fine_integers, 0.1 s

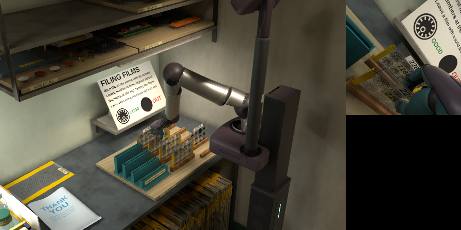R 577 24 125, 8 -27 -96, 100 2 8, 8, tips 15 35 124, 24 57 125, 6 59 125, -10 40 66, -21 39 60. Camera -699 1371 1275, 58 -66 -48, -75 -66 0
57747,2368,12487,20294,20502,-1911,814,1532,3466,12426,2403,5693,12527,631,5868,12490,-958,4023,6579,-2127,3924,5985

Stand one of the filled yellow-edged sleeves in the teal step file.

57781,2361,12447,20301,20501,-1907,113,1532,3866,12427,2402,5244,12522,631,5466,12491,-959,4034,6577,-2111,3926,5995
